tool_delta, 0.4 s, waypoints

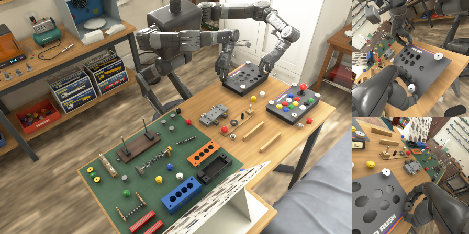R 189 871 1166, 0 100 1, -45 1 -89, 29, tips 15 25 124, 24 69 126, 6 68 125, -10 41 65, -22 40 58. L 419 873 1196, 1 100 1, 92 -1 40, 29, tips 15 -25 124, 24 -69 125, 7 -69 125, -10 -40 65, -21 -39 59. Base. Camera 1735, -7 70 71, 99 10 0

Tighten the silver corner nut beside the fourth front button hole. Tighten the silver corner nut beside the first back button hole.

R501500500499500407501t500500500i501500500m500500500r500500500l500500501 L501499500501499407499t500500500i500499500r500500500l500500501 B500500500
